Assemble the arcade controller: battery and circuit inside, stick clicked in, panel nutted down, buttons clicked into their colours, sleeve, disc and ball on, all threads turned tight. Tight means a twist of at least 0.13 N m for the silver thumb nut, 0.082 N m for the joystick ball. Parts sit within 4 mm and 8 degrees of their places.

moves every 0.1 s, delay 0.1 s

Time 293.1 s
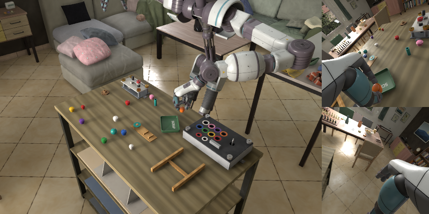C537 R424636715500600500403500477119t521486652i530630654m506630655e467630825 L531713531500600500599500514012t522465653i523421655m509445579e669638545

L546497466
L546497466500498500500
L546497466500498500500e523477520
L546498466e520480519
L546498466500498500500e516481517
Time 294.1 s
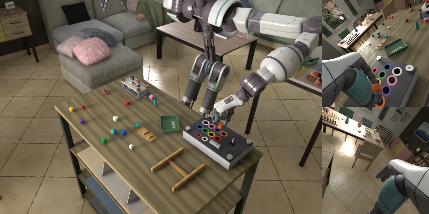C537 R424636715500600500403500477119t521486652i530630654m506630655e467630825 L575714497500600500598499519012t522465653i523421655m509445579e686619560

L507516494
hold
L500501500
hold
hold
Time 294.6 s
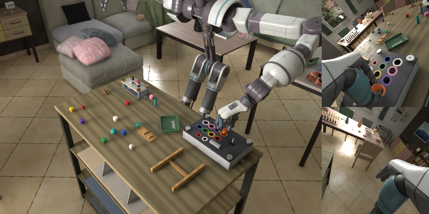C537 R424636715500600500403500477119t521486652i530630654m506630655e467630825 L577719496501600500598499519012t522465653i523421655m509445579e686620560

L500501500
L499503499501500500500
L499506499
L499508500
L500508500
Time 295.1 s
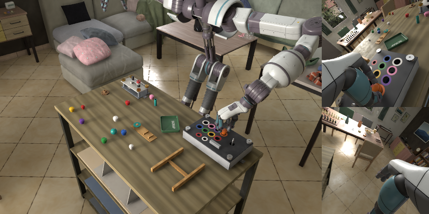C537 R424636715500600500403500477119t521486652i530630654m506630655e467630825 L577721496501600501598499519012t522465653i523421655m509445579e685621559

L500507500
L500505500
hold
hold
Lt501492498i501508498
Lt500497499i500503499
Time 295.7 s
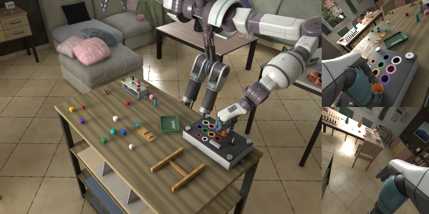C537 R424636715500600500403500477119t521486652i530630654m506630655e467630825 L576722496501600501598499519012t521465653i523421655m509445579e685621558

Lt500501500i500499500
hold
Lt500501500i500499500
Lt500501500i500499500
Lt500503500i499497500
